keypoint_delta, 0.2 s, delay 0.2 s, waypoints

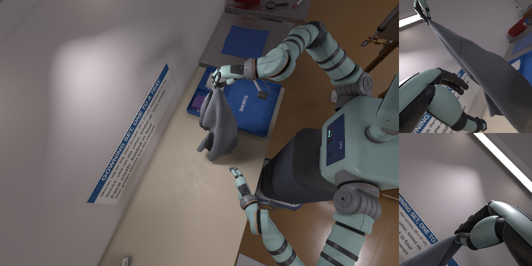R 5 540 403, -52 85 9, -84 -53 14, 0, tips 14 32 105, 18 40 105, 3 37 105. L 76 811 136, -20 87 46, 34 50 -80, 57, tips 13 -4 105, 18 -74 105, 4 -74 105. Base. Camera 1213, -9 92 39, 100 10 0

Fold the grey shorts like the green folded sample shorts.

R500500500503502500496498501t505542471i495471481m502486490 L500500499502502498499497505t500499500i500500500m500500500 B500500500
